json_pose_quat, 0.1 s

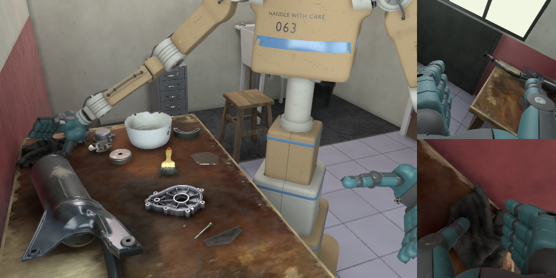R 444 -849 62, 38 -72 -58, -29 -69 67, 70, tips 0 -49 180, 43 46 183, 14 46 183, -14 46 183, -43 46 183. L 541 304 187, 87 -48 -13, -39 -82 41, 156, tips 0 97 180, 43 -93 183, 14 -93 183, -14 -93 183, -43 -93 183. Camera 1283 212 700, -81 -37 -46, -42 91 0
{"right": {"position": [0.444, -0.849, 0.062], "rotation": [0.392, 0.886, -0.059, 0.239], "gripper": 0.070, "thumb": [0.000, -0.049, 0.180], "index": [0.043, 0.046, 0.183], "middle": [0.014, 0.046, 0.183], "ring": [-0.014, 0.046, 0.183], "little": [-0.043, 0.046, 0.183]}, "left": {"position": [0.541, 0.304, 0.187], "rotation": [0.298, 0.750, -0.029, 0.589], "gripper": 0.156, "thumb": [0.000, 0.097, 0.180], "index": [0.043, -0.093, 0.183], "middle": [0.014, -0.093, 0.183], "ring": [-0.014, -0.093, 0.183], "little": [-0.043, -0.093, 0.183]}}

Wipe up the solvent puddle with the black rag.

{"right": {"position": [0.444, -0.848, 0.056]}, "left": {"rotation": [0.299, 0.750, -0.029, 0.590]}}
